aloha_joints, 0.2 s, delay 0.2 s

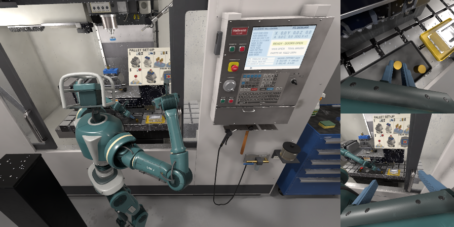R joints 104 77 -43 118 -53 72 -6, 334 -210 1453, 52 76 -39, 85 -50 17, 110. L joints -20 109 -9 133 -140 40 79, 407 364 1013, 58 3 -81, 4 -100 -1, 21. Torso joints 491. Base. Camera -171 -826 1886, 55 63 -55, 74 -67 -3
[-0.347, 1.908, -0.160, 2.315, -2.446, 0.694, 1.381, 0.19, 1.823, 1.345, -0.745, 2.056, -0.931, 1.259, -0.097, 1.00, 0.491, 0.000, 0.000, 0.000]

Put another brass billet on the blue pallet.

[-0.229, 1.993, -0.220, 2.337, -2.341, 0.658, 1.359, 0.00, 1.822, 1.348, -0.744, 2.056, -0.928, 1.259, -0.099, 1.00, 0.491, 0.000, 0.000, 0.000]
